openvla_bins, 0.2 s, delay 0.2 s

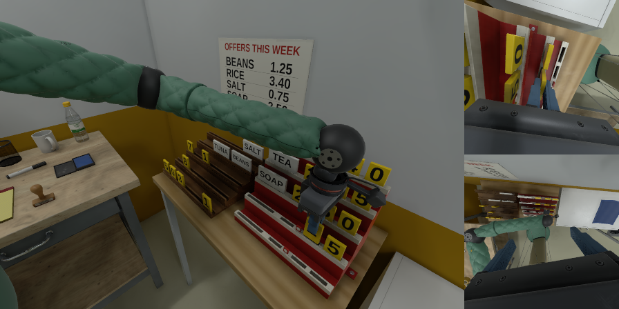R 205 -391 232, 3 85 53, 86 25 -45, 110. L 192 166 481, 3 85 53, -75 37 -55, 7. Camera 474, -3 -85 -53

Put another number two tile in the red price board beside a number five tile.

128 128 128 128 128 128 255 128 133 131 128 128 128 0
